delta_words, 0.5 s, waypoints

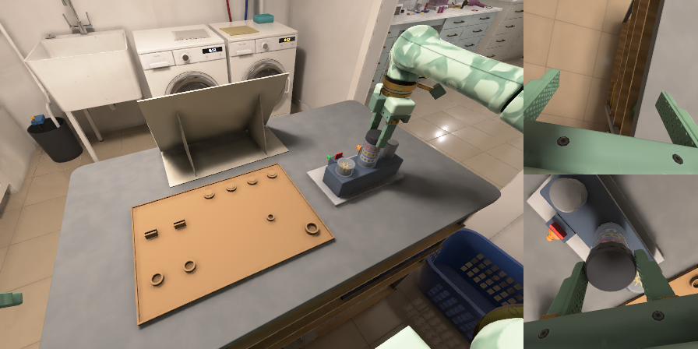R 307 357 515, -1 100 0, 2 0 -100, 53. L -493 446 117, -18 91 38, 91 0 42, 110. Base. Head -25 44. Camera 526, 0 70 72, 100 0 0

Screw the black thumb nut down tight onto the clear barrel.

R right 0 tipnear 1 ccw 30 open 10 L right 0 B500500500
